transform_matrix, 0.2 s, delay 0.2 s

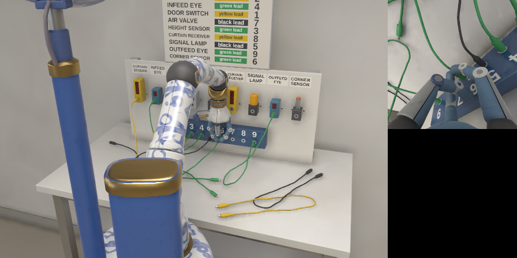R 604 -179 100, 6 -2 -100, 98 -21 6, 13, tips 0 28 99, 7 1 141, -8 -1 141. Base. Camera -794 -107 781, 91 2 -41, 1 -100 -2
matrix: 0.209 0.976 0.059 0.604 0.978 -0.208 -0.018 -0.179 -0.005 0.061 -0.998 0.100; gripper: 0.013; thumb: 0.000 0.028 0.099; index: 0.007 0.001 0.141; middle: -0.008 -0.001 0.141
base: 0.000 0.000 0.000

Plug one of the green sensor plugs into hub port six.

matrix: 0.208 0.976 0.061 0.611 0.978 -0.207 -0.018 -0.178 -0.005 0.063 -0.998 0.092; gripper: 0.011; index: -0.007 -0.001 0.133; middle: 0.006 -0.001 0.133
